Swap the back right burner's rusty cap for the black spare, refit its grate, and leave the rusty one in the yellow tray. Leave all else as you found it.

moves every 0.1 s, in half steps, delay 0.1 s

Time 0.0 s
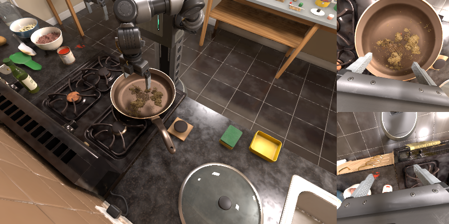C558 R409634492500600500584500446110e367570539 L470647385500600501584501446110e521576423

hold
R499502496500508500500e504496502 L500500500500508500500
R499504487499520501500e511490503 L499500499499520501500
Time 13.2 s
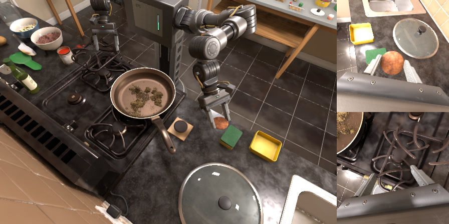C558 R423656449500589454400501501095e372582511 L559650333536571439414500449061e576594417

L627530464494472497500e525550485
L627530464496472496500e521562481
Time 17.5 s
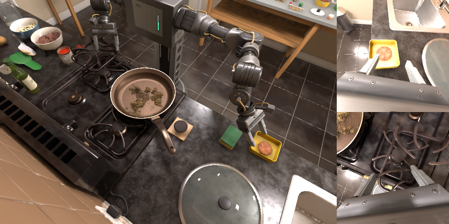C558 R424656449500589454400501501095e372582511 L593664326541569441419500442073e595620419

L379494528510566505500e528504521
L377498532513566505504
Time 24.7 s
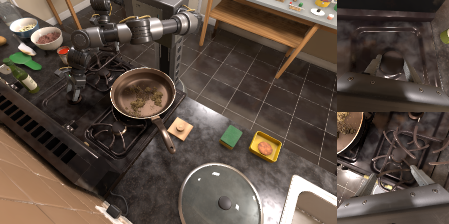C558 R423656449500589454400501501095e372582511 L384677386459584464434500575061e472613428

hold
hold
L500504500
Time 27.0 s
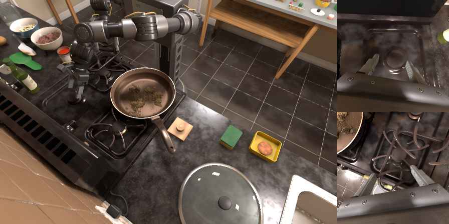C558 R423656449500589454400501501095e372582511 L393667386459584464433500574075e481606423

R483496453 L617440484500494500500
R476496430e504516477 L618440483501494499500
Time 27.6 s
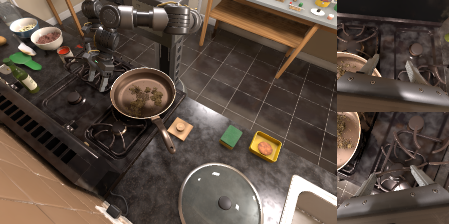C558 R416657427500589454400501501095e375588502 L429648381461584461429500570075e520590413

R464494397e539516453 L619464485501494499500e609464505
R464496397e547518451 L612466486501494499500e603474508
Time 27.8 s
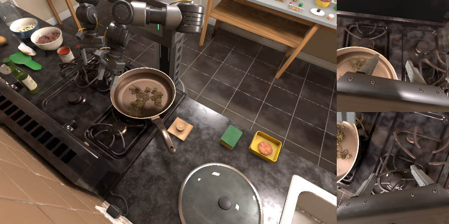C558 R413657416500589454400501501095e379590497 L442644379462584460427500568075e531586413

R463496398e556520448 L591474489e580482510
R465498401e564524446 L565482491501496499500e557482515
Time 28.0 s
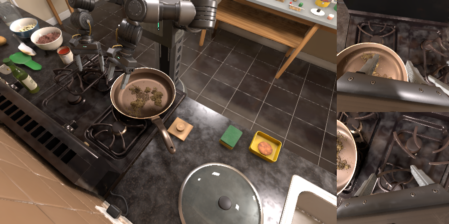C558 R410657409500589454400501501095e381592494 L450642379463584460426500567075e536585414

R468506410e564528446 L538488494e532486514
R474516428e557532453 L516494499
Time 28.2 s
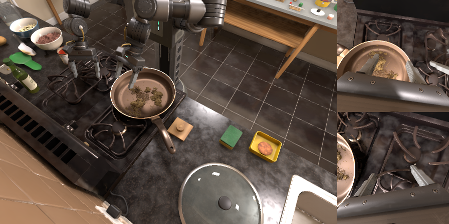C558 R407657398500589455400501501095e387594489 L458640377463584460425499566075e543583415

R482532454e534534466 L504496502
R490544474e511534479
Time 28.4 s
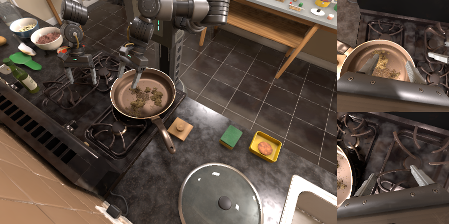C558 R404659390500589454400501501095e393598484 L460639377464584460425499566075e545582416

R497552491e495530488
R500550500e486526494
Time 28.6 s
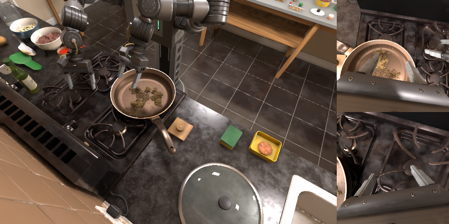C558 R403664387500589454400500501095e394602481 L460639377464584460425500566075e545582416

R501544504e486522497
R501532504e490516498
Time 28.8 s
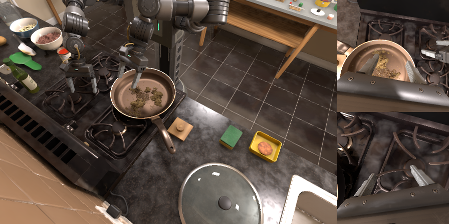C558 R403671387499589454400500501095e392606480 L460639377464584460425500566075e544582416

R500520503e496508498 L501500501
R501510504e499504499
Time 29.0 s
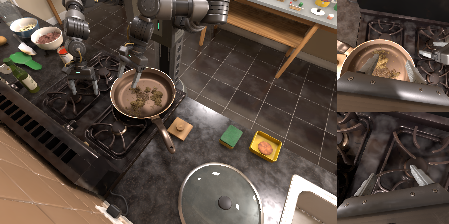C558 R403674387499589454400500501095e391607480 L460639377464584460425500566075e544582416

hold
hold
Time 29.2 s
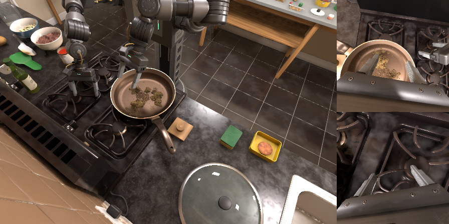C558 R403676387499589454400500501095e391608480 L460639377464584460425500566075e545582416

hold
hold
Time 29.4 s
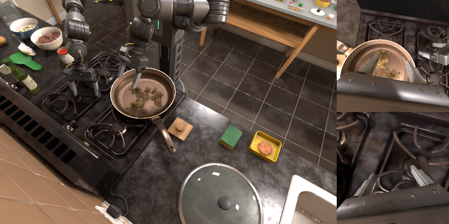C558 R403676387499589454400500502095e391608480 L460639377464584460425500566075e545582416

R500500500500500500515
hold
hold
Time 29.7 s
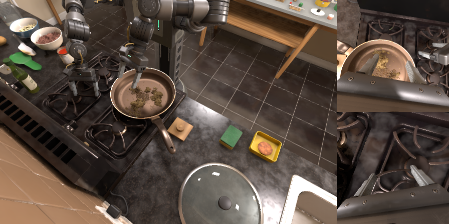C558 R403676387500589454400500502095e391608480 L460639377464584460425500566075e545582416

hold
hold
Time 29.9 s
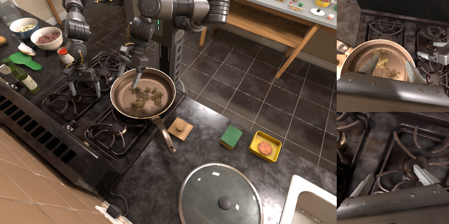C558 R403676387499589454400500502110e391608480 L460639377464584460425500566075e545582416

hold
R500496503
R500486508
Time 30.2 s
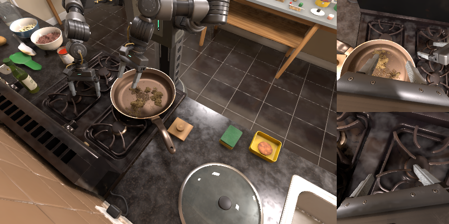C558 R403676387499589454400500502110e391608480 L460639377464584460425500566075e545582416

R499466517
R500444527
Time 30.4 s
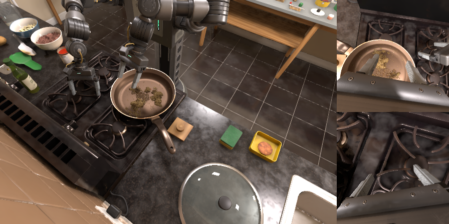C558 R403674388499589454400500502110e390607481 L460639377464584460425500566075e545582416

R501420537
R503402544
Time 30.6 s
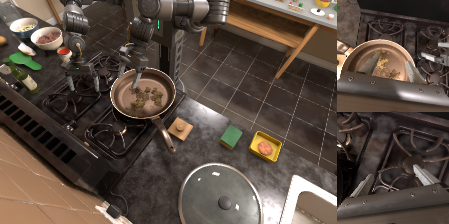C558 R403665392499589453400500502110e388601485 L460639377464584460425500566075e545582416

R503396544
R503408538
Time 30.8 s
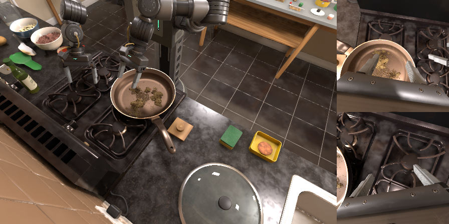C558 R403655397499588453400500502110e387594489 L460639377464584460425500566075e545582416

R502434528
R501464516
